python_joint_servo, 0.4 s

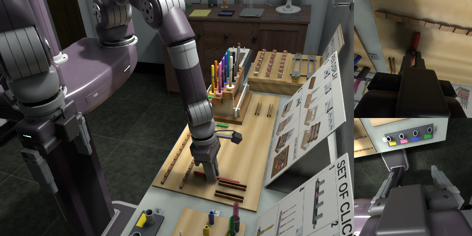R joints 39 -1 20 132 0 29 -39, 251 -343 1094, 0 0 -100, 0 -100 0, 94. L joints -32 58 33 71 -25 11 -125, 446 -31 822, 16 0 -99, 3 100 0, 15. Torso joints 818. Base. Camera 612 -634 1459, -33 76 -56, 93 35 -8
right.servo_j([0.677, -0.017, 0.350, 2.303, -0.001, 0.507, -0.677])
right.gripper.move(0.094)
left.servo_j([-0.557, 1.006, 0.580, 1.234, -0.440, 0.196, -2.185])
left.gripper.move(0.015)
torso.move(0.818)
base.move(0.000, 0.000, 0.000)

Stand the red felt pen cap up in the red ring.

right.servo_j([0.677, -0.016, 0.349, 2.301, -0.001, 0.507, -0.676])
left.servo_j([-0.558, 1.008, 0.579, 1.233, -0.439, 0.197, -2.185])
left.gripper.move(0.000)
